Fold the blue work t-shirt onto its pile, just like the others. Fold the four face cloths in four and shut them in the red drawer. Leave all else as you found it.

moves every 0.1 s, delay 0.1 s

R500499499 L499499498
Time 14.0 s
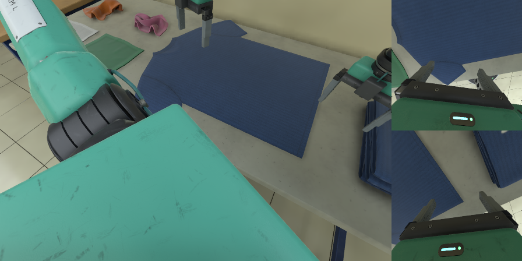C557 R596589317500600500558500418110e625549230 L499572378500600500558500418110e408529359 E554556

E491499
E469495
E437489
L500499499 E403483
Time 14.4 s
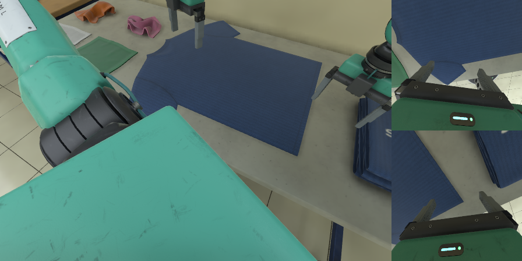C556 R587590326500600500565500424110e625549243 L484572377500600500566500425110e396529349 E548556

R500499498 E375478
E357476
E353475
E362477
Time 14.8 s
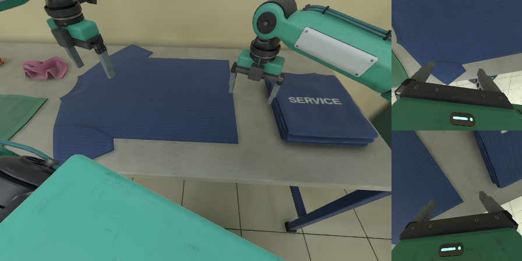C550 R523592357500600500595500470110e599551305 L408574346500600500596500470110e348531276 E517550

E384480
E417486
hold
hold
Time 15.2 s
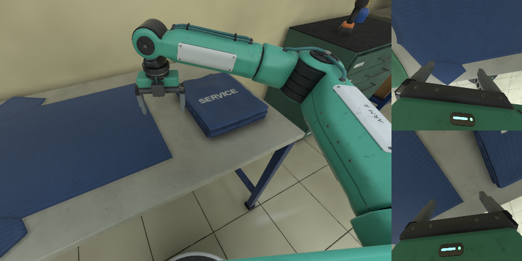C546 R469593354500600500599500511110e560553338 L368576299500600500599500511110e342533211 E493546

hold
hold
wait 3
E505499
E525498
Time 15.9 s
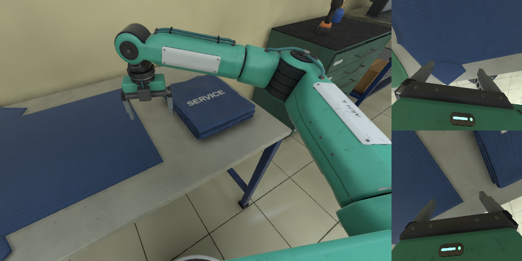C546 R466594354500600500599500513110e557553340 L367576296500600500599500514110e342533207 E491546

E557496
E591494
E614492
E620491
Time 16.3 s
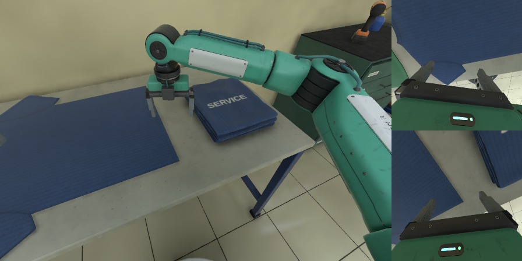C545 R497594358500600500599500489110e582553322 L387576325500600500599500490110e342533245 E505545

E606492
E575495
hold
hold
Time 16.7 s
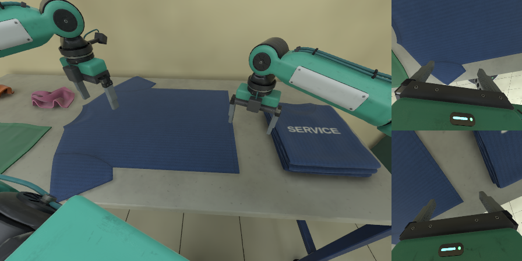C543 R551595347500600500586500450110e614554280 L437577362500600500587500450110e363534307 E529543

hold
hold
hold
hold
hold
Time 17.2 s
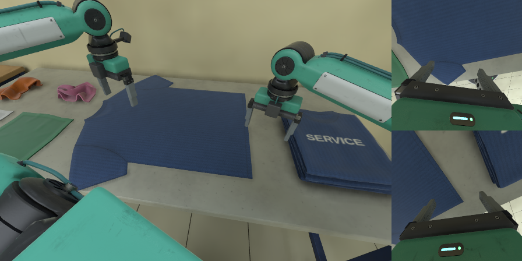C543 R555595345500600500584500446110e616554276 L442577364500600500585500447110e366534312 E532543

E510495
E534485
E568471
E599457
E618450
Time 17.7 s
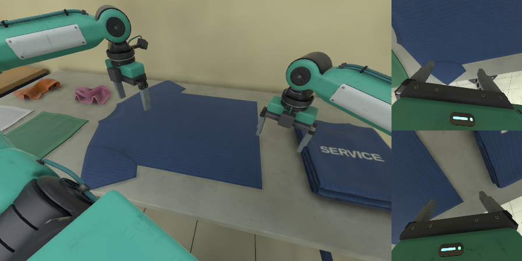C539 R573596334500600500575500434110e622555256 L464579371500600500575500434110e381536332 E541539

E617450
E598458
E564472
hold
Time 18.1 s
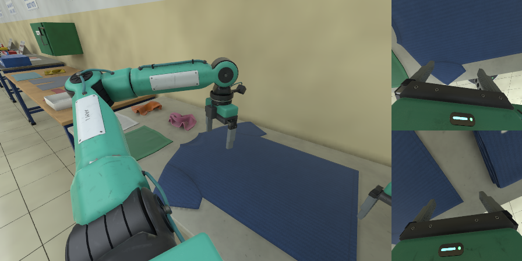C528 R613601289500600500537500407110e622560197 L533583370500600500538500407110e440541372 E567528

hold
hold
hold
hold
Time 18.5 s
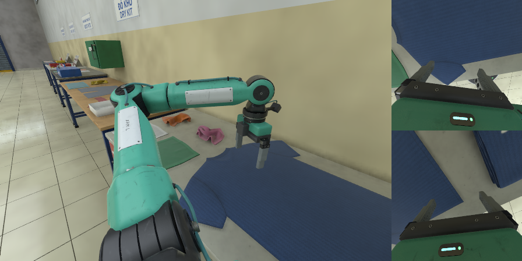C526 R618602280500600500530500405110e620561188 L543584367500600500531500405110e452541376 E572526

hold
E499500
E491500
E475499
E453499
E428498
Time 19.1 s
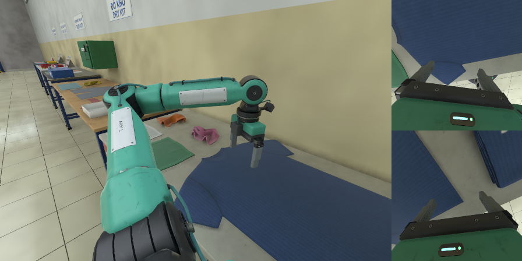C526 R615602286500600500535500406110e622561194 L536584370500600500536500407110e444542373 E569526

E404497
E381495
E361494
E343494
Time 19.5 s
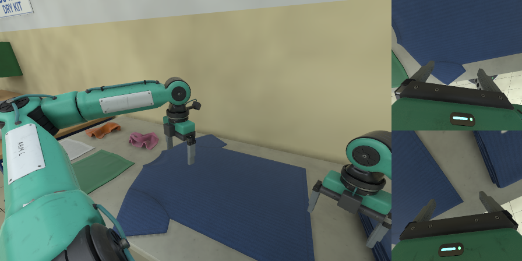C525 R581602327500600500569500428110e624562245 L476585372500600500570500428110e390542340 E545525

E329494
E320494
E314493
E313493
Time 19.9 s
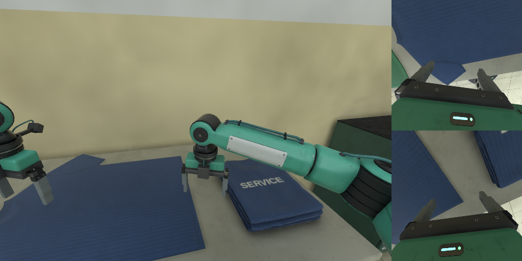C523 R495603356500600500600500491110e580562322 L385585321500600500600500492110e342542240 E504523

E315493
E322493
E332494
E347494
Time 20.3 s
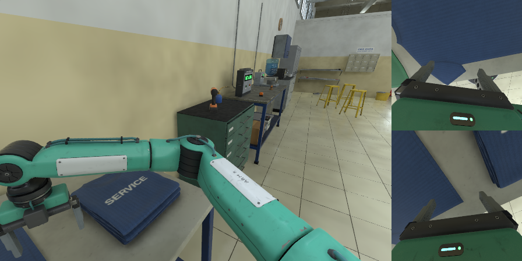C522 R404604315500600500577500564110e489563351 L351586213500600500577500564110e377543125 E460522

E365495
E386496
E409497
E434498
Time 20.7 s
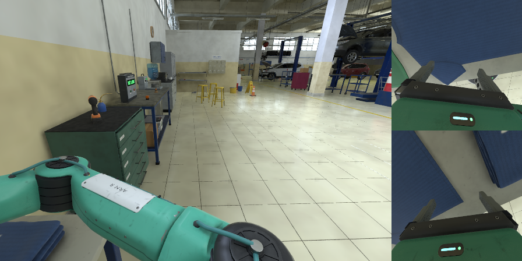C520 R370604244500600500527500596110e419564322 L384587130500600500526500597110e457544073 E425520

E460499
hold
hold
hold
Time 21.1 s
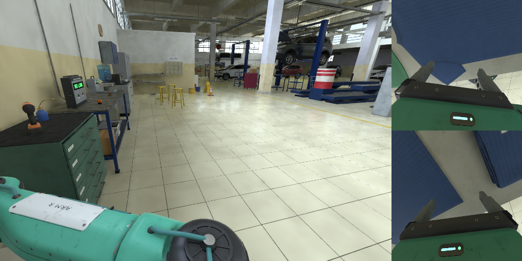C520 R369604226500600500513500599110e406564310 L398587115500600500513500599110e478544068 E417520

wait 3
E501500
E512506
E535519
E566536
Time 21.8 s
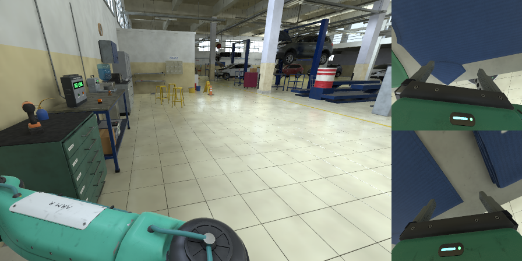C521 R369604232500600500517500598110e410563314 L394586120500600500517500599110e471543069 E419521

E597553
E625568
E647580
E661588
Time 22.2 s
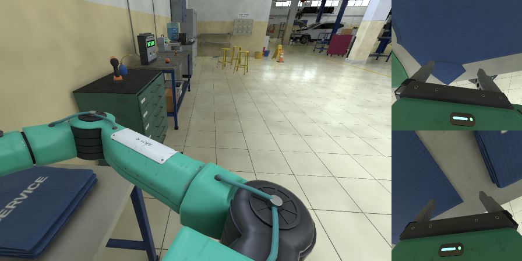C536 R386598290500600500560500580110e459557346 L358580179500600500559500580110e404537099 E446536

E666591
E662589
E648582
E627570
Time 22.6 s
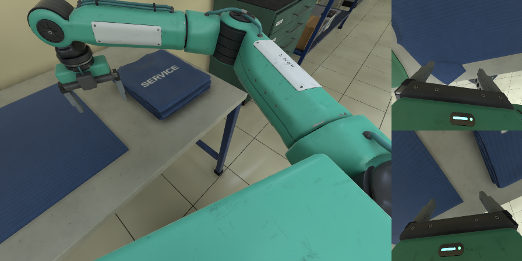C558 R452589352500600500597500524110e544548348 L360571283500600500597500525110e345529192 E485557

E598554
E564535
hold
hold
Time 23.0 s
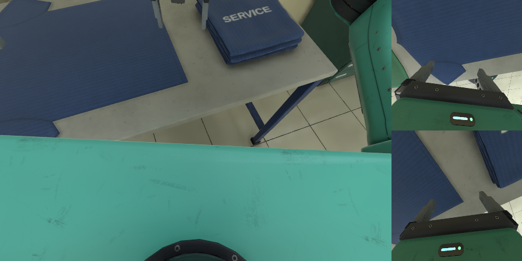C568 R494586363500600500600500491110e580545330 L385568328500600500600500492110e341525247 E504568

hold
hold
hold
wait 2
B501503505
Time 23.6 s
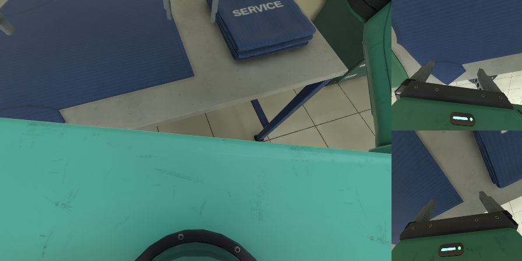C569 R498585364500600500599500488110e583545328 L388568332500600500599500489110e342525252 E506569

B504512517
B507525534
B510536549
B512545561
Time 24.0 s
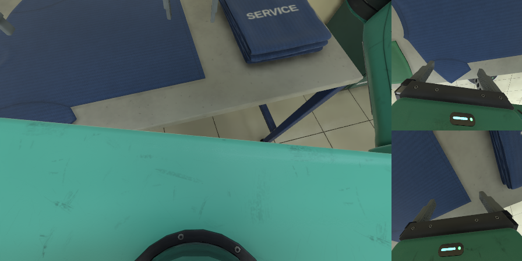C569 R497585364499600500599501488110e585545325 L387567332499600500599501489110e343525254 E506569

B513550568
B513552571
L501498497 B512550569
B511545562
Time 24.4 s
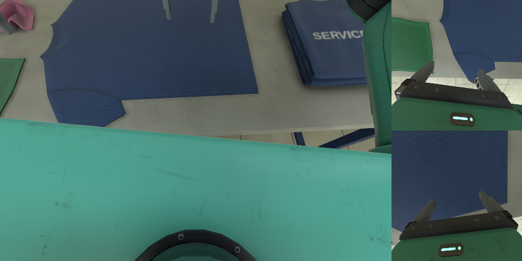C569 R498586363500600500599500489110e583545327 L388568332500600500599500489110e342525251 E506569

B509536550
B507525536
B504513519
hold
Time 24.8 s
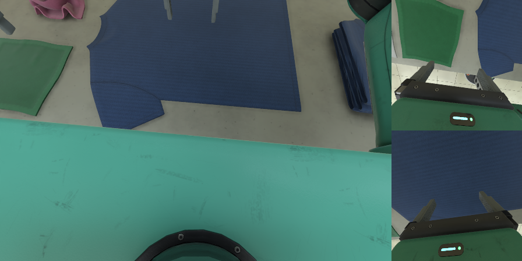C569 R499585363501600500599499488110e585545327 L389568332500600500599500489110e343525251 E506569

hold
hold
hold
hold
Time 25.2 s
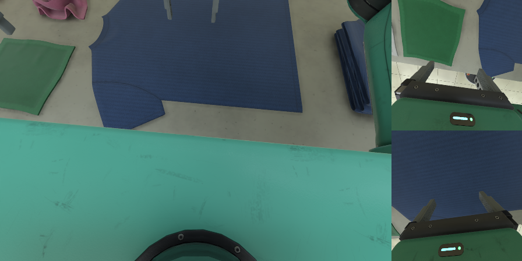C569 R498585364500600500599500488110e583545328 L388568332500600500599500489110e342525252 E506569

hold
hold
hold
E497488
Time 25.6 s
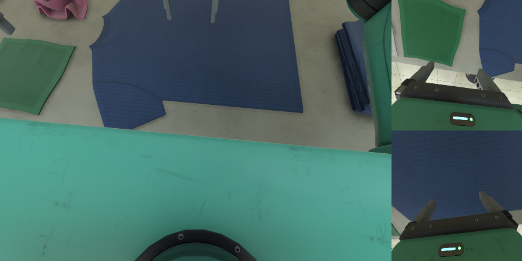C569 R498585364500600500599500488110e583545328 L388568332500600500599500489110e342525252 E506569

R500499499 E491463
E484434
E479416
E480420
